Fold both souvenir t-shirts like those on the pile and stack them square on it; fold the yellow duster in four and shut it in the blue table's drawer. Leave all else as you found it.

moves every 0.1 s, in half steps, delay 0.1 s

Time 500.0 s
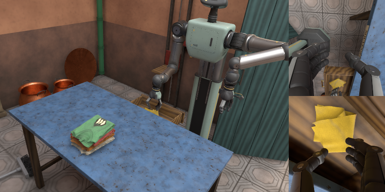C529 R526737634497600499599503511041t500470645i523528646m500528646r477528647e564685716 L629688560500600500437500423036t500528645i523474646m500474647r477474646e695587557

R480498518500486500500
R485500514500490500500
hold
hold
hold
R498498501500506500500
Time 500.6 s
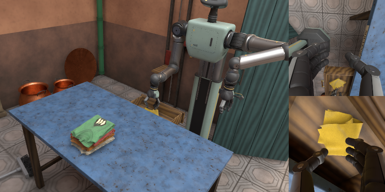C529 R523737637497600499598503520041t500470645i523528646m500528646r477528647e566685717 L629688560500600500437500423036t500528645i523474646m500474647r477474646e695587557

R498498501500514500500
R499500503500518500500
R499500503500518500500
R499500503497520499500
R499500503497522499500
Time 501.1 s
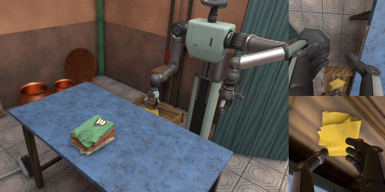C529 R522737637497600500600503508041t500470645i523528646m500528646r477528647e564685717 L629688560500600500437500423036t500528645i523474646m500474647r477474646e695587557

R501502504500524500500
R499502503500526500500
R499502503499528498500
R499502503499530498500
R501504504500530500500
